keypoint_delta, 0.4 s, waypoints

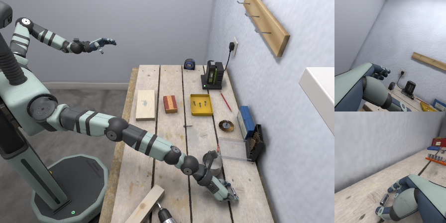R 245 799 373, 73 65 23, 32 -2 -95, 26, tips 13 13 105, 13 66 106, 5 37 63, -9 34 56. L -341 624 1150, 80 8 -59, -59 28 -76, 81, tips 13 10 103, 18 -89 104, 3 -89 105, -11 -90 102. Camera 814, 0 71 71, 100 0 0

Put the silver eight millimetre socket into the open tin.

R502502500501499496498499505t500500500i500501500m500500500r500500500 L500500500500500500500500500
